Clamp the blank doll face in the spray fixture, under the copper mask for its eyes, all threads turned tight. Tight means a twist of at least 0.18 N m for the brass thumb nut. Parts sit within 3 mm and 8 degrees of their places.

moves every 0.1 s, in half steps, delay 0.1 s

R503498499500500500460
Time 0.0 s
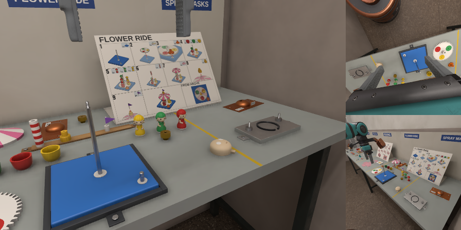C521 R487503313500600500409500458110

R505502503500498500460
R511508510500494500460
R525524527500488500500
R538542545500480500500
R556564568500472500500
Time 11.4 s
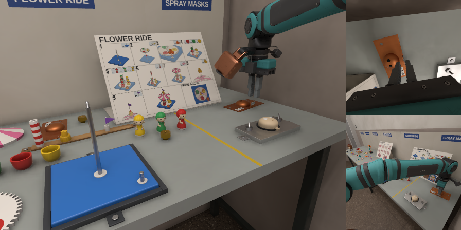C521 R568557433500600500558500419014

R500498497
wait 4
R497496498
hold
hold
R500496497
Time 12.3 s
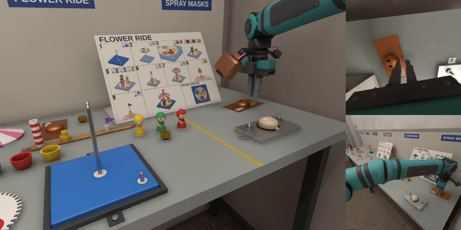C521 R568558433500600500558500419014

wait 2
R500506497
R498518496
R498530496
R497536498
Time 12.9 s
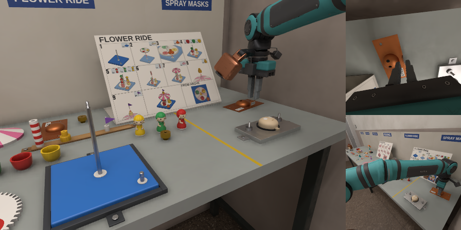C521 R568559433500600500558500419014

R498530499
R498520499
hold
hold
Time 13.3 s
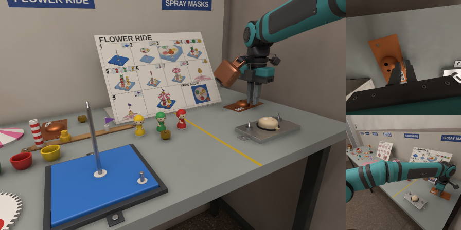C521 R568564433500600500558500419014

hold
R500498497500500500486
hold
R500496497
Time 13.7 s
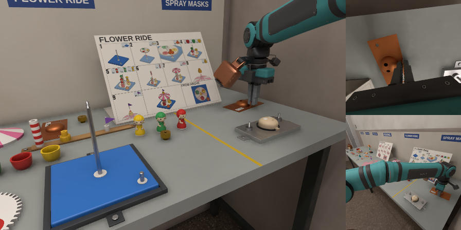C521 R568564433500600500558500419006

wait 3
R500484497
R500466497
R499434494
R499406484
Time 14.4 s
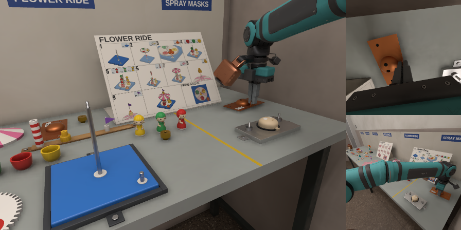C521 R568563433500600500558500419003

R498392462503502500500
R497398432503504500500
R495424393500506500500
R495452359500510500500
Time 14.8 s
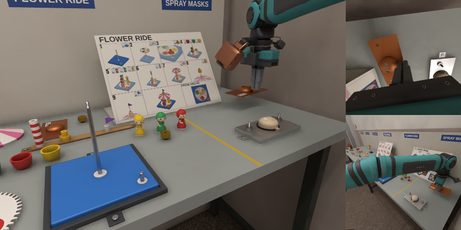C521 R568548427500600500557500418003

R495476336500510500500
R494488324500512500500
R493492321500512500500
R493496325499512502500
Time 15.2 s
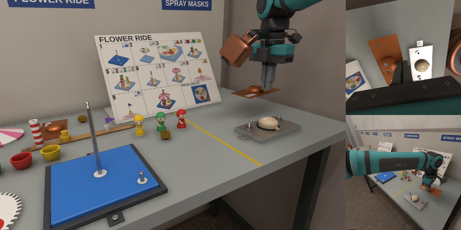C521 R567544404500600500553500415003

R495498344499512502500
R496506370
R497524408500506500500
R497540443
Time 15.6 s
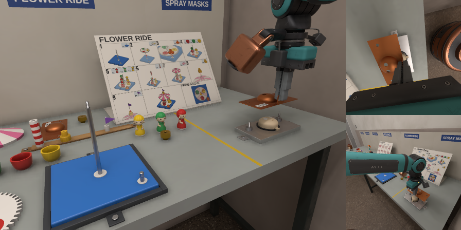C521 R566545383500600500548500413003

R499546472
R499540488
R500526496
hold
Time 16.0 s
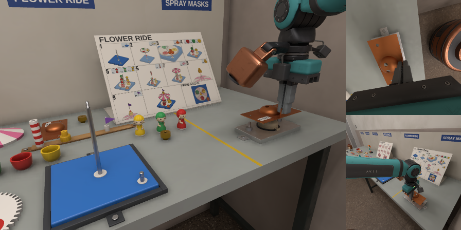C521 R566552376500600500547500412003

hold
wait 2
R499504497
R499512497
R499520497
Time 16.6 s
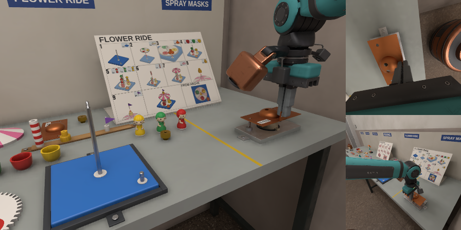C521 R566553376500600500547500412003

R498524499
R498524499
R499522497
R499514497
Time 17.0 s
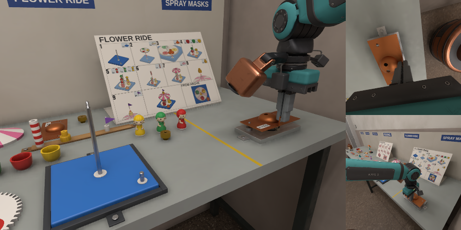C521 R566557376500600500547500412003

hold
hold
hold
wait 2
R499498497500502500511
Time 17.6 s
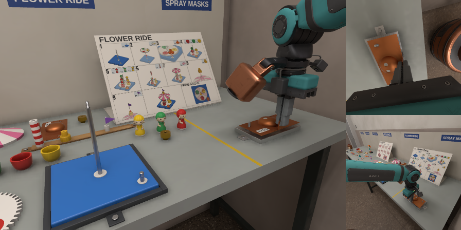C521 R566559376500600500547500412003

hold
hold
hold
hold
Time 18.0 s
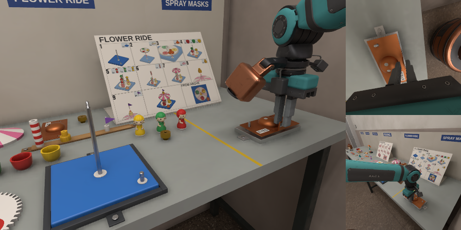C521 R566559376500600500547500412014

hold
R490490502
R478480504
R452462509500498500500
R427446514500496500500
R393434518500490500500
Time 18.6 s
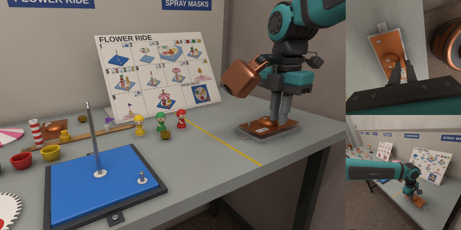C521 R563556376500600500547500412015

R361434523502482501526
R335450526502470501500
R329460519502460501500
R328468514501452503500
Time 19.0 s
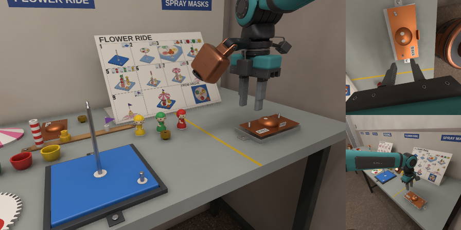C521 R543548380501600500555499417042

R324476513500448503500
R324480514500446503500
R324482514501446501500
R323482513501446501500
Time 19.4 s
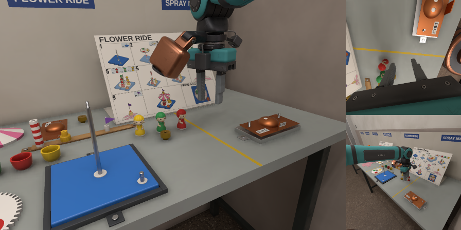C521 R517544383500600500575500434042

R324484512500446500500
R324484513500446500500
R326486513500446500500
R325490517501448502500
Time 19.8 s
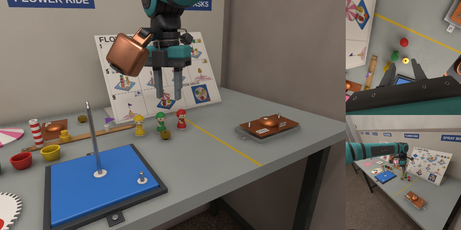C521 R490542385501600500591499458042

R326494519501450502500
R326502521501452502500
R328510523498454501500
R330518526500456500500
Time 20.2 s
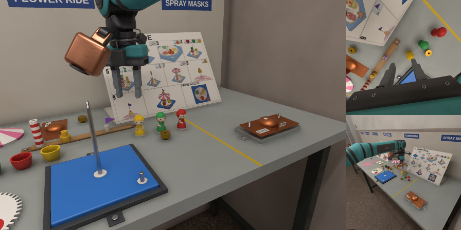C521 R464541388500600500599500483042

R332524527500460502500
R338528529500462502500
R349532532500466502500
R377544543500474500500
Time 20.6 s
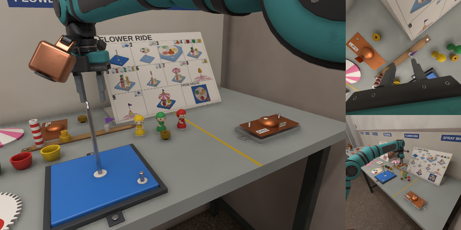C521 R438545392500600500600500505042

R408556554500482500500
R445562561500490502500
R472558557
R488546545
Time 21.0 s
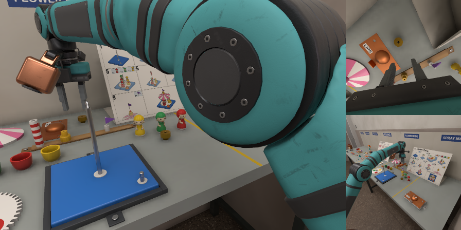C521 R423553400501600500599499515042

R495532532
R499520520
hold
hold
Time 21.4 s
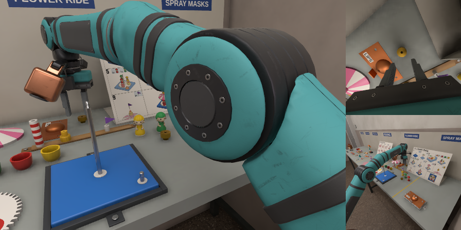C521 R422559405500600500599500515042

hold
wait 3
R506498499
hold
hold
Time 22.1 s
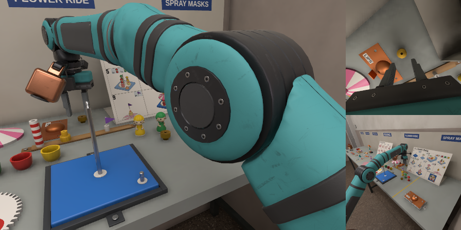C521 R422559406500600500599500515042

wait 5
R500506510
R499516520
R497528532
R497534536
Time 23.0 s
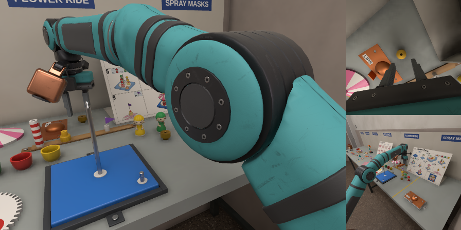C521 R422560407500600500599500515042

R498526528
R500520516
hold
hold
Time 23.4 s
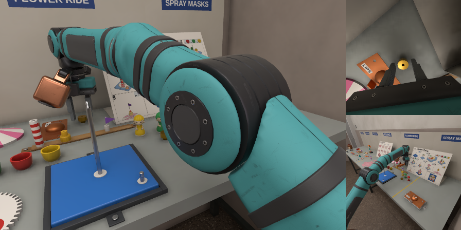C521 R422565411500600500599500515042

hold
R502498498500500500460
R502498498500500500460
R502496498500500500472
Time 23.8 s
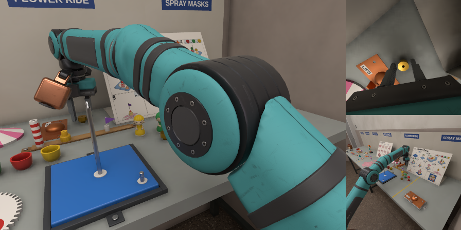C521 R422566412500600500599500515039

hold
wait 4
R503486494
R504474484
R508454463
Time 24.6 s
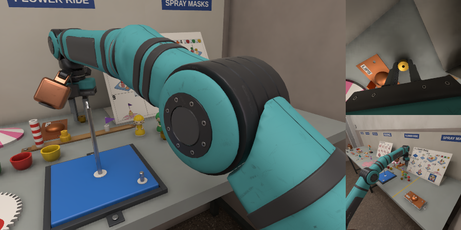C521 R422566412500600500599500515025

R513434439
R524408419
R538394409
R565398415
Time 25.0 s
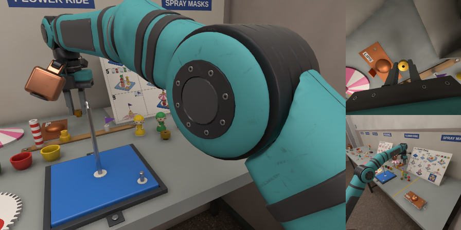C521 R423556403500600500599500515025

R596414428500500500500
R630442447
R657464465500502500500
R672482476
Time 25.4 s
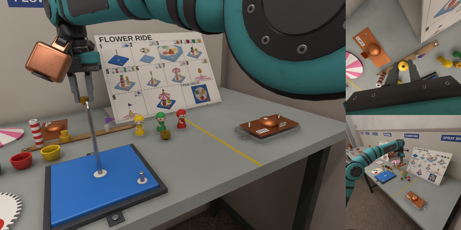C521 R437544393500600500599500515025

R679490481
R681494482500502500500
R683494483500504498500
R681496480
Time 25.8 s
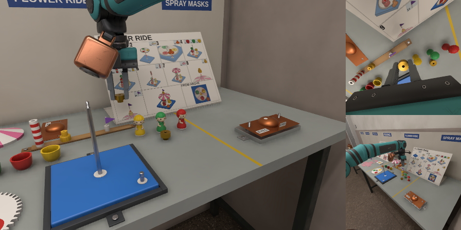C521 R463543390499600500599501514025

R681498479500506498500
R681500478
R680500477500506500500
R680502476500506500500
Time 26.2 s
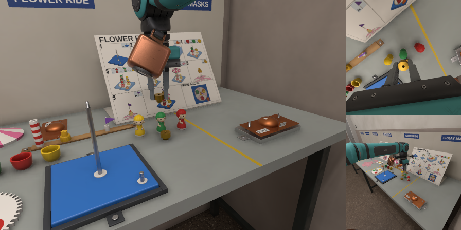C521 R490543387500600500599500512025

R680502475500508500500
R680502473500508498500
R678504474500508498500
R669514477
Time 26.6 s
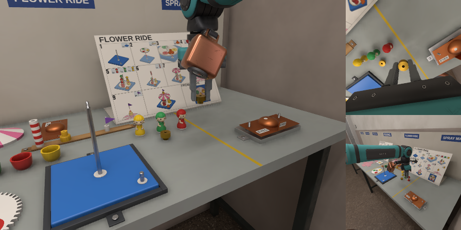C521 R517544383499600500600501508025

R656528480498504498500
R631542487
R603552493
R566550498500502498500
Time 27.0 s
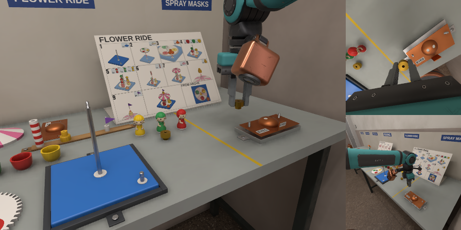C521 R541548381500600500600500506025

R538542500
R516526499
hold
hold
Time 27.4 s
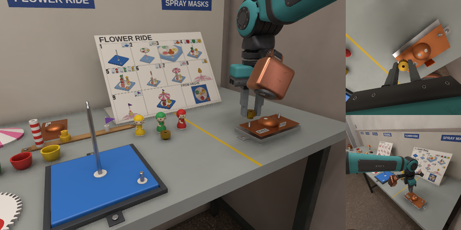C521 R547554381500600500600500505025

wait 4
R498496498
R496496498
hold
R498498498
hold
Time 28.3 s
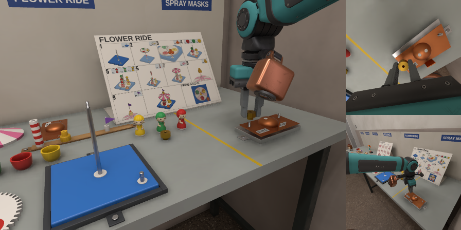C521 R547555381500600500600500505025

hold
R500504498
R500510498
R500516498
R500518498
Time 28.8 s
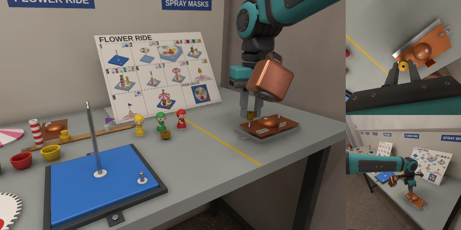C521 R547556381500600500600500505025

R500518498
R500516498
hold
hold
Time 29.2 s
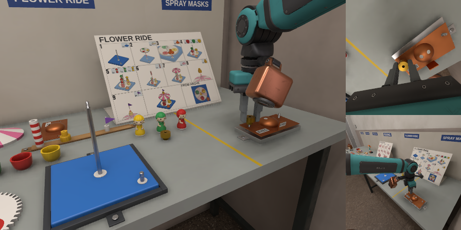C521 R547558381500600500600500505024

hold
R500500500500546500500
R500500500502590500500
R500500500502632500500
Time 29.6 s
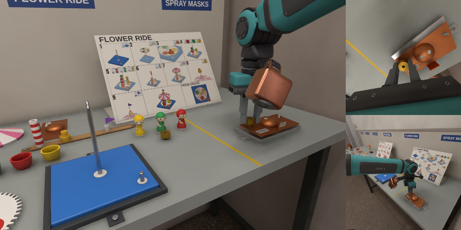C521 R547559381500600500600500505024

R500502500500648500500
R500502500501654502500
R500502500501656502500
R500502500501656502500
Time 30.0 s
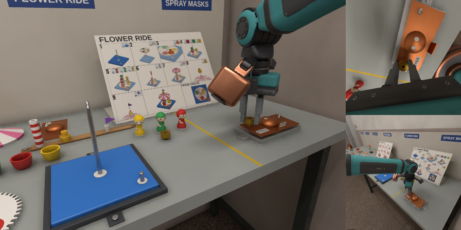C521 R547559381500600500578500437024

R500502500500658500500
R500502500502658501500
R500502500502658501500
R500502500502658500500
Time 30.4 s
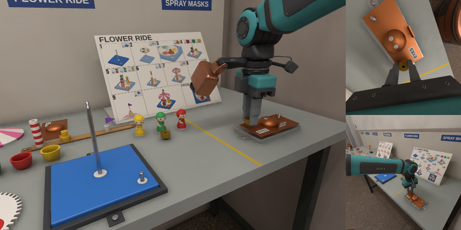C521 R547559380500600500508500400024

R500502500502656500500
R498502501502656499500
R498502501500656500500
R499502501500658500500
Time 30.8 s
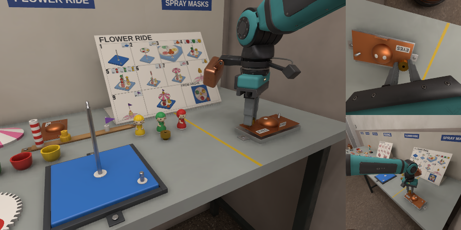C521 R547559380500600500433500426024

R499502502500658500500
R499502502500658500500
R500502502500658500500
R500502502500658500500
